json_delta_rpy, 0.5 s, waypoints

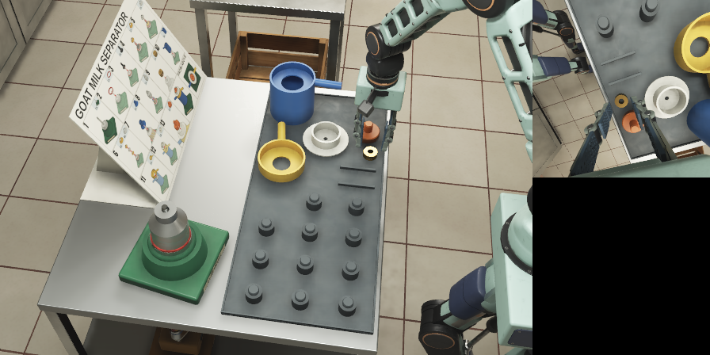R 333 -312 922, 0 0 -100, 100 -7 0, 43. Base. Camera 391 713 2028, 11 -62 -78, -99 -16 -2

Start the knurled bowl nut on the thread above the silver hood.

{"arm": {"position": {"x": 1.2, "y": 1.1, "z": -30.9}, "rotation": {"roll": 0.1, "pitch": 0.0, "yaw": 0.0}}, "base": {"forward": -0.2, "left": -0.1, "turn_left": 0.0}}
